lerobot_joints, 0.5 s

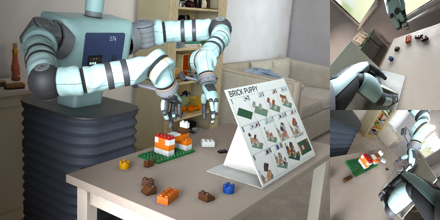R joints 65 47 -45 93 123 -90 -20, 501 -95 163, 1 -1 -100, -11 99 -1, 0, tips 18 37 67, 14 40 105, 5 37 62. L joints 94 62 -93 118 68 -54 78, 500 103 151, 0 0 -100, -86 52 0, 28, tips 13 -11 104, 12 -67 105, 5 -36 62. Torso joints 217. Base. Camera 1220 -1026 467, -61 76 -22, 77 63 5
{"right_j1.pos": 64.6, "right_j2.pos": 46.8, "right_j3.pos": -44.8, "right_j4.pos": 93.2, "right_j5.pos": 122.8, "right_j6.pos": -89.7, "right_j7.pos": -19.6, "right_grip.pos": 0, "right_thumb_x.pos": 17.7, "right_thumb_y.pos": 37.3, "right_thumb_z.pos": 67.4, "right_index_x.pos": 14.4, "right_index_y.pos": 40.3, "right_index_z.pos": 104.7, "right_middle_x.pos": 4.8, "right_middle_y.pos": 37.0, "right_middle_z.pos": 62.5, "left_j1.pos": 94.2, "left_j2.pos": 62.3, "left_j3.pos": -93.2, "left_j4.pos": 117.8, "left_j5.pos": 67.8, "left_j6.pos": -54.1, "left_j7.pos": 77.5, "left_grip.pos": 35, "left_thumb_x.pos": 12.8, "left_thumb_y.pos": -11.1, "left_thumb_z.pos": 104.5, "left_index_x.pos": 12.3, "left_index_y.pos": -67.0, "left_index_z.pos": 105.4, "left_middle_x.pos": 5.4, "left_middle_y.pos": -36.3, "left_middle_z.pos": 62.4, "t1.pos": 216.6, "forward.pos": 0.0, "left.pos": 0.0, "turn_left.pos": 0.0}

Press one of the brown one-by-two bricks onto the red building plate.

{"right_j1.pos": 64.7, "right_j2.pos": 46.7, "right_j3.pos": -44.8, "right_j4.pos": 92.9, "right_j5.pos": 122.9, "right_j6.pos": -89.8, "right_j7.pos": -19.8, "right_grip.pos": 0, "right_thumb_x.pos": 17.7, "right_thumb_y.pos": 37.4, "right_thumb_z.pos": 67.4, "right_index_x.pos": 14.3, "right_index_y.pos": 40.2, "right_index_z.pos": 104.8, "right_middle_x.pos": 4.7, "right_middle_y.pos": 37.0, "right_middle_z.pos": 62.4, "left_j1.pos": 94.8, "left_j2.pos": 61.0, "left_j3.pos": -93.0, "left_j4.pos": 118.4, "left_j5.pos": 68.6, "left_j6.pos": -53.2, "left_j7.pos": 74.7, "left_grip.pos": 46, "left_thumb_x.pos": 12.8, "left_thumb_y.pos": -2.1, "left_thumb_z.pos": 104.5, "left_index_x.pos": 12.3, "left_index_y.pos": -76.0, "left_index_z.pos": 105.4, "left_middle_x.pos": 5.5, "left_middle_y.pos": -36.4, "left_middle_z.pos": 62.5, "t1.pos": 216.6, "forward.pos": -0.3, "left.pos": -0.1, "turn_left.pos": 0.0}
